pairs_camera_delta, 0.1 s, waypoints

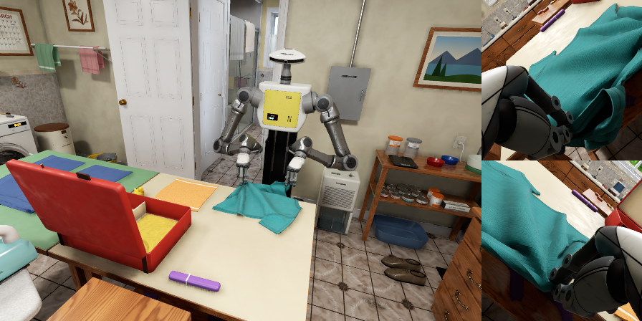R 14 108 1381, -9 98 19, -17 17 -97, 1, tips 20 57 130, 31 66 139, 12 84 143, -11 46 60. L 260 124 1338, -12 96 25, 44 -18 88, 0, tips 19 -54 131, 29 -60 137, 5 -42 130, -11 -51 131. Base. Camera 1497, 4 -92 -40

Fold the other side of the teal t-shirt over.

R: position x=+8 y=-5 z=+11 rotation rx=+0.9 ry=-0.4 rz=-0.5 grip=-1 thumb thumb_x=+2 thumb_y=+21 thumb_z=-12 index index_x=-11 index_y=-30 index_z=-12 middle middle_x=-7 middle_y=-48 middle_z=-20 ring ring_x=+0 ring_y=+0 ring_z=+0 | L: position x=+1 y=-3 z=+2 rotation rx=+0.2 ry=+0.1 rz=-0.1 grip=+1 thumb thumb_x=+2 thumb_y=-25 thumb_z=-14 index index_x=-10 index_y=+28 index_z=-12 middle middle_x=+0 middle_y=+1 middle_z=-1 ring ring_x=+0 ring_y=-1 ring_z=+0 | base forward=+0 left=+0 turn_left=+0.0
